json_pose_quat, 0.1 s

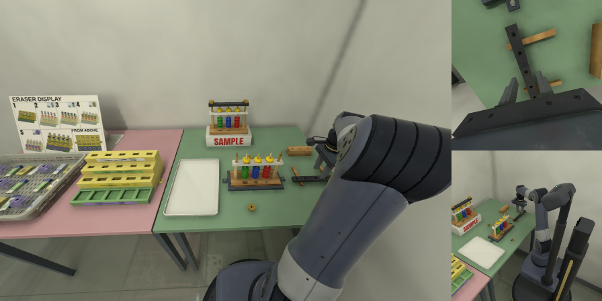R 433 -256 67, 0 0 -100, 100 0 0, 40. Base. Camera 25 150 539, 76 -3 -65, -3 -100 0
{"arm": {"position": [0.433, -0.256, 0.067], "rotation": [0.001, -0.706, -0.708, -0.002], "gripper": 0.040}, "base": [0.000, 0.000, 0.000]}

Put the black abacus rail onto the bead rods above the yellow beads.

{"arm": {"position": [0.433, -0.255, 0.057], "rotation": [0.001, -0.706, -0.708, -0.001]}}
